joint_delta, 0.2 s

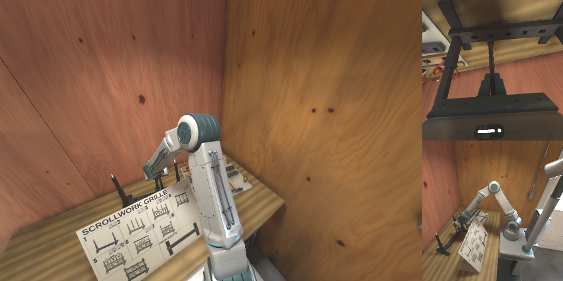R joints 21 34 33 115 -101 28 107, 648 15 180, 61 -15 -78, 23 97 0, 10. Torso joints 597. Base. Camera -3 99 790, 69 -48 -54, -57 -82 0

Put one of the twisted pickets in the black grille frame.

R498505500504483504517490 B500500500
